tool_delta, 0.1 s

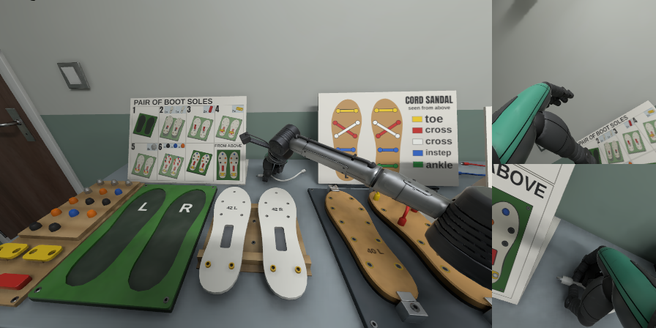R 60 329 500, -19 98 3, 19 0 98, 0, tips 18 37 105, 19 52 107, 6 44 72, -10 41 64, -21 39 57. L -208 -130 259, 6 66 75, -5 76 -65, 96, tips 15 12 123, 21 -106 124, 4 -106 125, -13 -107 122, -28 -104 102. Base. Head 5 10. Camera 324, -1 47 88, 100 3 0

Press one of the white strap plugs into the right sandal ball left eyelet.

R501499496500500500501t500510496i502490495m500500497r500500497l501500498 L500500500500500500500 B500500500 E499500
